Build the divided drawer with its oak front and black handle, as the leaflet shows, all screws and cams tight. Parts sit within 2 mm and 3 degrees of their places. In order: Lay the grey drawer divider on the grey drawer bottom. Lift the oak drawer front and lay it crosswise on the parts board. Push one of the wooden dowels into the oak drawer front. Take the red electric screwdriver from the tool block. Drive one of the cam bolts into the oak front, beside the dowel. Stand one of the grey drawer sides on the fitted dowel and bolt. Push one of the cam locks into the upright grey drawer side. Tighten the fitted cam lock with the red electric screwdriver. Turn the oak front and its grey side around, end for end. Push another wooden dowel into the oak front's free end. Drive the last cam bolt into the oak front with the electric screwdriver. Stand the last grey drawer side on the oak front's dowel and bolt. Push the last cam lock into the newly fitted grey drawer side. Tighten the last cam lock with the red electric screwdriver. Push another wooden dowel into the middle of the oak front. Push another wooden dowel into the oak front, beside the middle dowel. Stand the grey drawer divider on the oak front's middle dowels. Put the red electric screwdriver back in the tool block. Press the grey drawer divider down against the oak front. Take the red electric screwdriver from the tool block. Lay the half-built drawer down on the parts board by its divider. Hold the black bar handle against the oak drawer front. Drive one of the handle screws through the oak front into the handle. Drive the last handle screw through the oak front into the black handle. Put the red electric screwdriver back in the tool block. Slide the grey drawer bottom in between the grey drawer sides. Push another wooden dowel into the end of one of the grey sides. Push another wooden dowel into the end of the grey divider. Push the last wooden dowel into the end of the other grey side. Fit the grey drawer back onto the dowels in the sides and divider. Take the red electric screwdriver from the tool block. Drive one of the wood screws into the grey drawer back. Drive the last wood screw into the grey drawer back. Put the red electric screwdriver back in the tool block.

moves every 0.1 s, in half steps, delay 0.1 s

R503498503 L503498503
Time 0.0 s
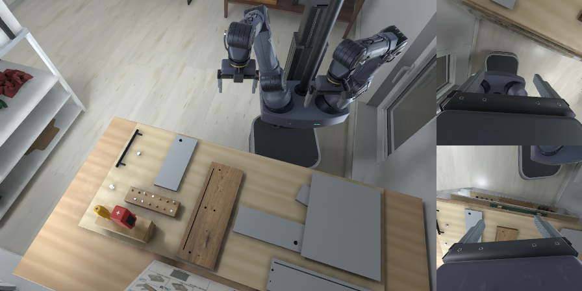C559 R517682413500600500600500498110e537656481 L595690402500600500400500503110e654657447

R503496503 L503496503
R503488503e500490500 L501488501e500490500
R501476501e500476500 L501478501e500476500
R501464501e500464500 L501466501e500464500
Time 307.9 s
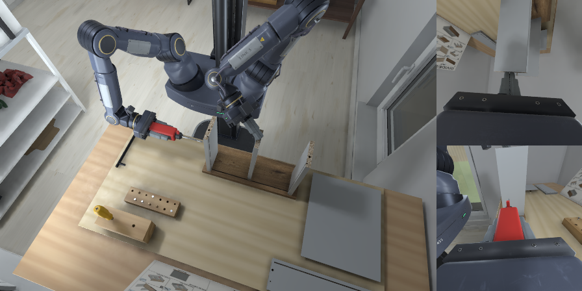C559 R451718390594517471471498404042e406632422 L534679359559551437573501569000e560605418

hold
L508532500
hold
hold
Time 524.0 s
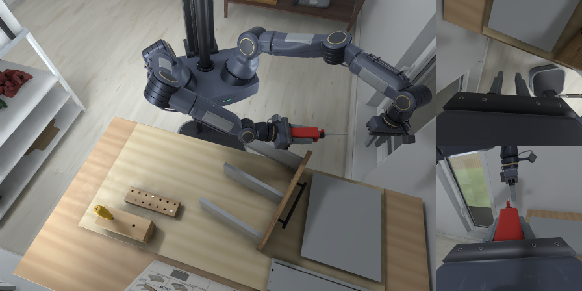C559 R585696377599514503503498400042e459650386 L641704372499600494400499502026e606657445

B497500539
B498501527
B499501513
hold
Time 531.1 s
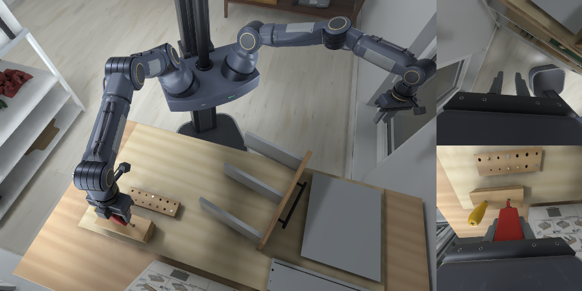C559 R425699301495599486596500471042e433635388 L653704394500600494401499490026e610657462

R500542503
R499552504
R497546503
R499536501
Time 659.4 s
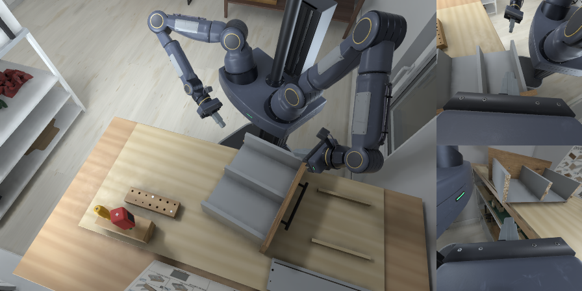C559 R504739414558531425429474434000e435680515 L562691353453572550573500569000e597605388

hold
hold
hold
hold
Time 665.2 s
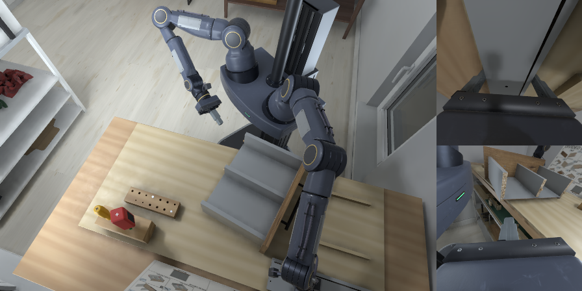C559 R502739416555531422426475438000e438680521 L576747256540591487530500595100e574661332

hold
hold
hold
hold
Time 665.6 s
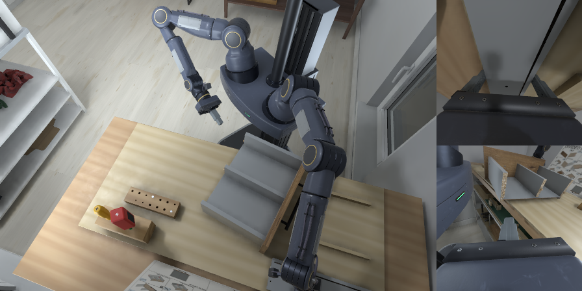C559 R502739417555531422426475438000e438680521 L576747256540591488530500595100e573662332

hold
R485484492500494508532 L500474503
R468466485500488518500 L500450503
R455450476499482526500 L501432501499502501500
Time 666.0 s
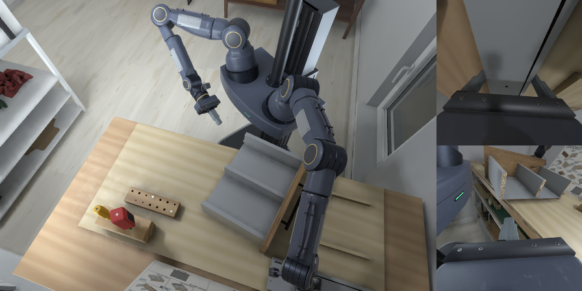C559 R500737415556533424429472436000e438677519 L576744256540591487530500595100e574661332

R446444473496480529500 L500430506500506503500
R442440472495480530500 L499422510499516507500
R440440474493482532500 L495414517499528510500
R439438475492482533500 L490408523498534514500
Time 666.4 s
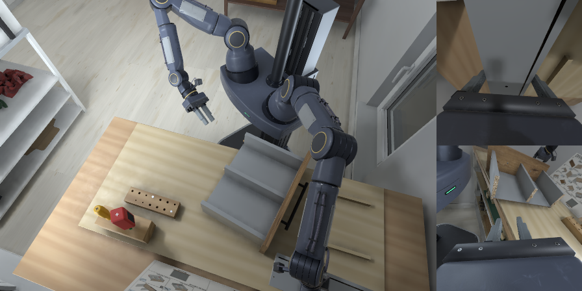C559 R489726410558544431446458428032e442649507 L576730257535592484538501593100e577651335

R438440477492482533500 L483412531499536516500e545428546
R436440478493484532500 L471422539499534516500
R435438477493482532500 L460426545499536516500
R436438478492482530500 L446436554499534516500
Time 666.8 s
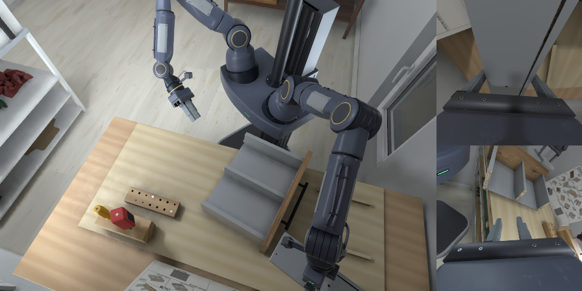C559 R475713405555554436467444424032e452632502 L571713263519595477560507580100e586634345

R435438477491482532500 L437442559498536514500
R438440477492482530500 L429454565498534514500
R439436472491482532500 L422458573498536514500
R447436469492482530500 L419464576498536514500
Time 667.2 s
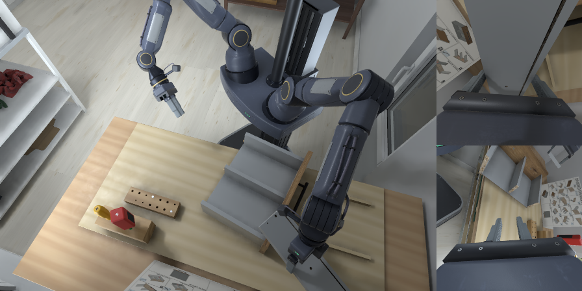C559 R462701400550563440491435424032e457625499 L558703276502596474577516562100e591622356

R453434463491480532500 L414466579498536514500
R462438458492480530500 L414470579497534516500
R473442452492480530500 L411474582497536516500
R484450449493480529500 L414478582497536516500
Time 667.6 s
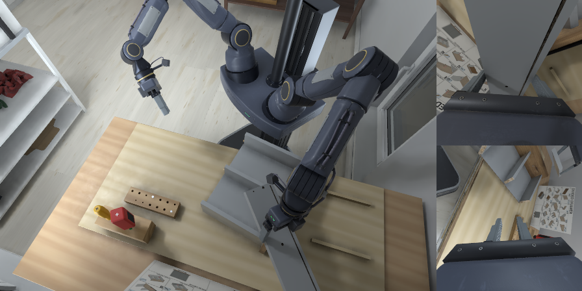C559 R452688391544570443516432429032e459623493 L541697292484595474588525539100e592615367

R493458445493480529500 L413482583497536516500
R500476449494482524500 L417486581497534516500
R507490453496484520500 L416488586498534517500
R512506468498492511500 L420492584498534517500
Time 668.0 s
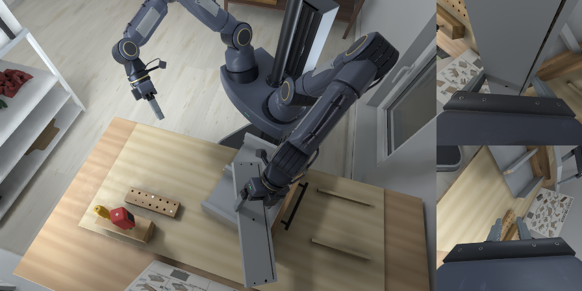C559 R451681380538576447539435435032e460623483 L523694309467592479592536515100e592610374

R512514481498498506500 L420496584498534520500e506500502
R508510494499500501500 L423498584498534520500
R503504500 L428500584500534518500
L427500585498534520500
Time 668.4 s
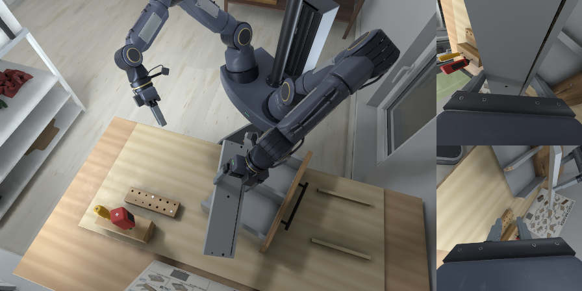C559 R452683376536577447543436436032e461624479 L507694327451587489587548492100e593609376

L431502583498534520500
L434502583498534520500
L440502580500532521500
L441504579500532521500
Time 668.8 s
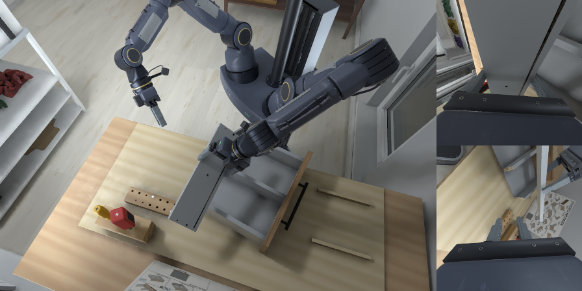C559 R452683376536577447543436436032e460625479 L493695344439579502575559471100e593612371

L442504580500534521500e506552430
L445504580501532523500e505566419
L448504580501532523500e499576416
L452504575501532523500e487576424
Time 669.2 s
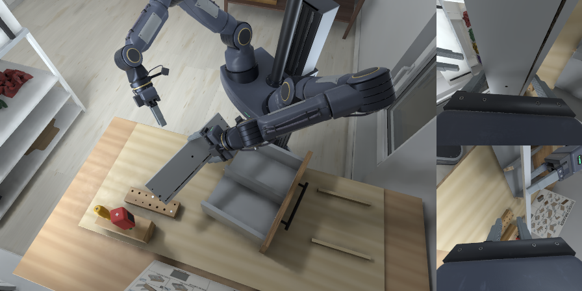C559 R452683376536577447543436436032e460624479 L481697361430569519557570456100e594621358

L454502569500530521500e481574435
L468502554499522516500e480560450
L481500534501512511500
L493498517500506506500
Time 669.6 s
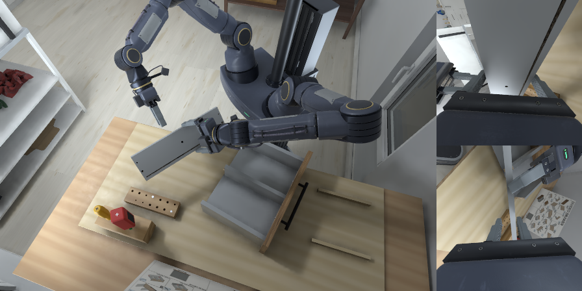C559 R452683376536577447543436436032e461625479 L473698374427560533539576448100e590635345

L499498507500502503500
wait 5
R502498504
hold
hold
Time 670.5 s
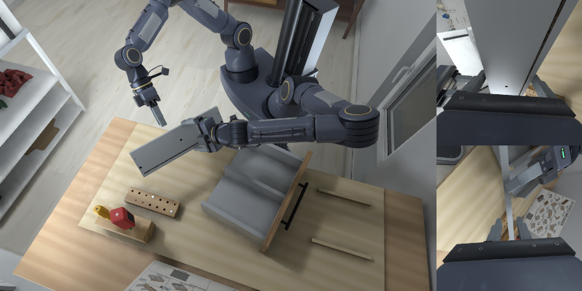C559 R452683376536577447543436436032e461624479 L473698375426558534537577447100e589638343

R500498503
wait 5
R505506497
R509514490
R513520485
R513524485
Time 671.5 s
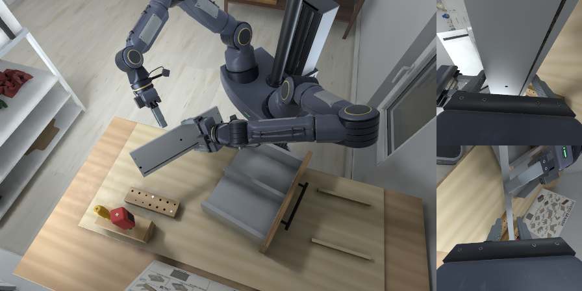C559 R453685375536577447543436436032e460625478 L473698375426558534537577447100e589638343

R515528484
R517532481
R517534478
R519532479
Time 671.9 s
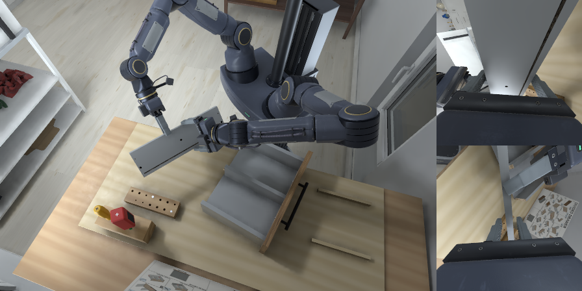C559 R456691371536577447543436436032e459627474 L473698375426558534537577447100e589638343

R519534479
R519532479
R519534479
R519532479
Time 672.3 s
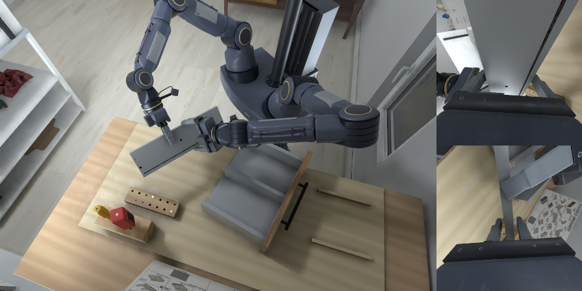C559 R459698366536577447543436436032e459630469 L473698375426558534537577447100e589638343

R511520488
hold
hold
hold
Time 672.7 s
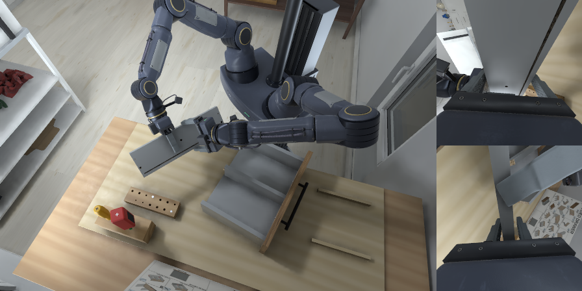C559 R461703362536577447543436436032e459633466 L473698375426558534537577447100e589638343

hold
R500498503500500500468
hold
hold
hold
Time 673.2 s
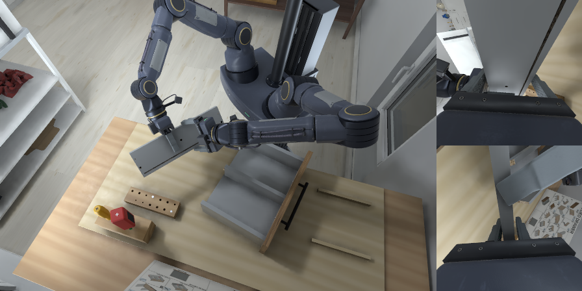C559 R461703362536577447543436436021e459632466 L473698375426558534537577447100e589638343

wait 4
L500496503499500501510
hold
hold
hold
R503498503
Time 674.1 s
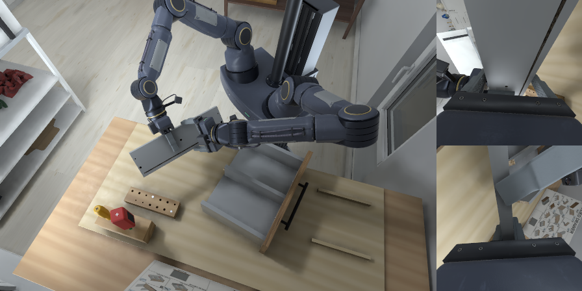C559 R461703362536577447543436436015e459632466 L473699375426559534537577447100e589638343

L503500503
hold
hold
hold
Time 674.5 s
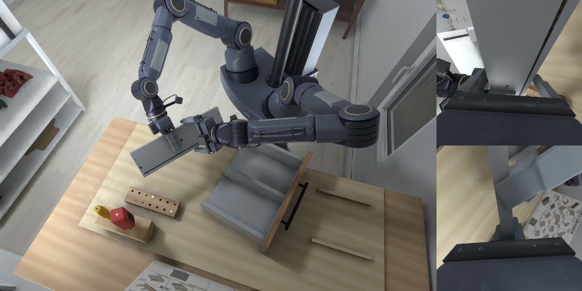C559 R462703362536577447543436436015e459632466 L473698375426558534536577447110e589638343

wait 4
L508494500
L517486496
L531476490
L540468485501498499460
